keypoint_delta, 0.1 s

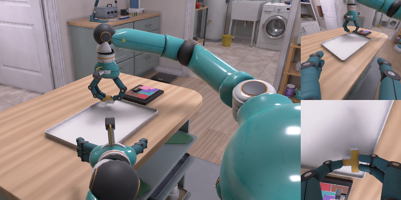R -145 418 883, 0 100 1, -96 0 28, 33, tips 0 -26 129, 12 24 131, -12 24 131. L -84 365 526, -15 34 93, 99 2 15, 126, tips 0 75 145, 12 -74 147, -12 -74 147. Base. Camera 461, 1 43 90, 100 -1 0

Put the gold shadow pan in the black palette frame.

R509495515481500492522500508t500505498i500497499m500497499 L500500500
